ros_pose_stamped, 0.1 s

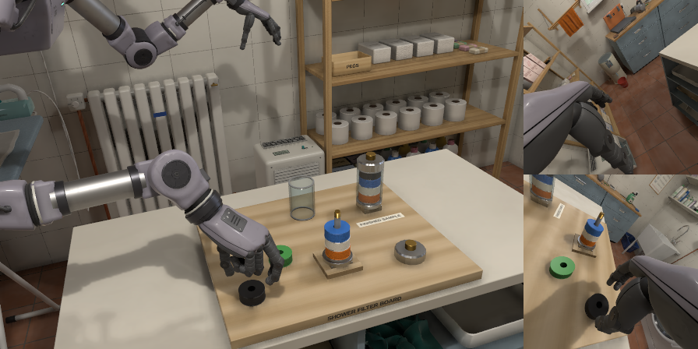R 324 -384 81, 0 0 -100, 87 -50 0, 58, tips 15 10 124, 24 83 126, 5 84 126, -11 40 66, -27 38 59. L 592 425 295, 0 0 -100, -100 0 0, 96, tips 15 12 123, 26 -105 124, 5 -106 125, -16 -106 122, -40 -102 103. Base. Camera 212 -986 593, 21 86 -47, 96 -28 -8
right_pose: {position: {x: 0.3242, y: -0.3838, z: 0.0811}, orientation: {x: -0.866, y: -0.500, z: 0.001, w: 0.002}}
right_gripper: {position: 0.0584}
right_thumb: {thumb_x: 0.0151, thumb_y: 0.0100, thumb_z: 0.1243}
right_index: {index_x: 0.0238, index_y: 0.0832, index_z: 0.1258}
right_middle: {middle_x: 0.0050, middle_y: 0.0835, middle_z: 0.1257}
right_ring: {ring_x: -0.0113, ring_y: 0.0402, ring_z: 0.0660}
right_little: {little_x: -0.0271, little_y: 0.0377, little_z: 0.0592}
left_pose: {position: {x: 0.5924, y: 0.4246, z: 0.2950}, orientation: {x: 0.707, y: -0.707, z: 0.000, w: 0.000}}
left_gripper: {position: 0.0960}
left_thumb: {thumb_x: 0.0150, thumb_y: 0.0120, thumb_z: 0.1231}
left_index: {index_x: 0.0259, index_y: -0.1054, index_z: 0.1244}
left_middle: {middle_x: 0.0050, middle_y: -0.1062, middle_z: 0.1253}
left_ring: {ring_x: -0.0161, ring_y: -0.1063, ring_z: 0.1217}
left_little: {little_x: -0.0397, little_y: -0.1020, little_z: 0.1032}
base: {forward: 0.0000, left: 0.0000, turn_left: 0.000}

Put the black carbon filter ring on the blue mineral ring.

right_pose: {position: {x: 0.3242, y: -0.3843, z: 0.0581}, orientation: {x: -0.866, y: -0.500, z: 0.001, w: 0.002}}
right_gripper: {position: 0.0493}
right_thumb: {thumb_x: 0.0151, thumb_y: 0.0151, thumb_z: 0.1243}
right_index: {index_x: 0.0238, index_y: 0.0792, index_z: 0.1258}
right_middle: {middle_x: 0.0050, middle_y: 0.0791, middle_z: 0.1257}
right_ring: {ring_x: -0.0114, ring_y: 0.0402, ring_z: 0.0661}
right_little: {little_x: -0.0272, little_y: 0.0376, little_z: 0.0592}
base: {forward: -0.0002, left: 0.0000, turn_left: 0.000}
